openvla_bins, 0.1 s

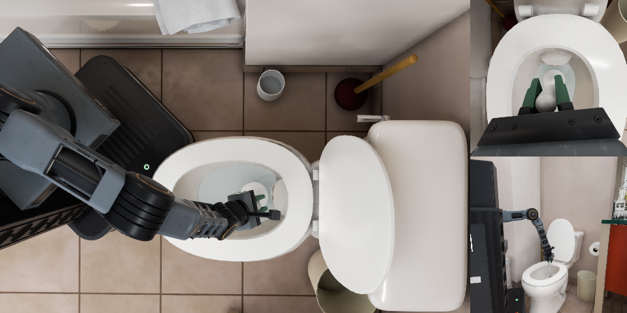R 65 132 1238, 54 -14 83, 22 98 2, 23. Camera 1730, -2 0 -100

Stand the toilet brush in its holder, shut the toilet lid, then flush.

128 128 115 128 128 128 0
